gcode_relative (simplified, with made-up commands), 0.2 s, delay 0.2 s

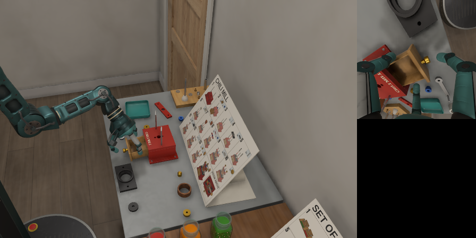R 459 130 46, 20 3 -98, -61 78 -10, 100, tips 0 -59 152, 50 29 152, -51 29 152. Base. Camera 493 -807 1025, 12 73 -67, 99 -14 3

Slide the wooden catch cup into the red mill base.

G91 G1 X-3.3 Y-0.6 Z7.3 A1.1 B-8.6 C-0.1 S99.8
